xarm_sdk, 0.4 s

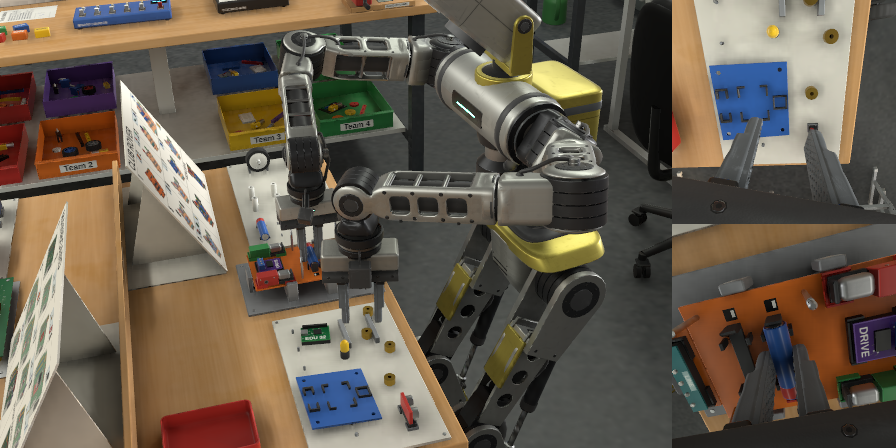R 420 -13 54, 0 0 -100, 100 -9 0, 17. L 435 316 151, 0 0 -100, -94 34 0, 38. Base. Camera 769 1293 948, -25 -81 -53, -95 32 -5
right.set_servo_cartesian([420.1, -12.7, 54.3, 179.8, 0.1, 84.9])
right.set_gripper_position(129)
left.set_servo_cartesian([435.3, 316.5, 151.1, -179.9, 0.0, -109.9])
left.set_gripper_position(293)
base.move(0.0, 0.0, 0.0)

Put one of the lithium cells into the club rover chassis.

right.set_servo_cartesian([420.2, -12.8, 51.3, 180.0, 0.1, 84.9])
right.set_gripper_position(206)
left.set_servo_cartesian([436.5, 316.9, 150.5, -180.0, -0.1, -109.9])
base.move(0.1, 0.1, 0.0)
